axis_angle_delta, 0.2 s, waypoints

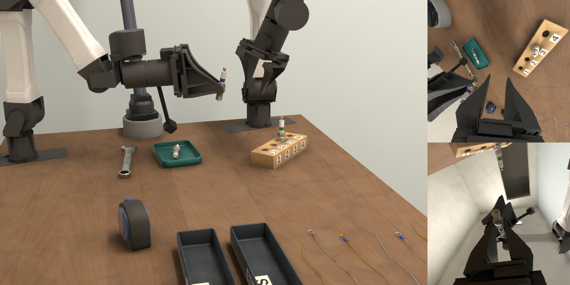R 266 104 963, 38 92 6, -92 38 8, 18. L 278 188 961, -13 -39 -91, 70 62 -36, 34. Camera 1345 -323 1234, -88 34 -32, 37 93 -3

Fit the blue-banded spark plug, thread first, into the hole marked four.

right position: -0.1 1.2 -0.5; rotation: 0.98 -0.07 -0.16 1.8; gripper: 0.8
left position: -0.2 -1.0 2.3; rotation: -0.41 -0.73 -0.54 8.4
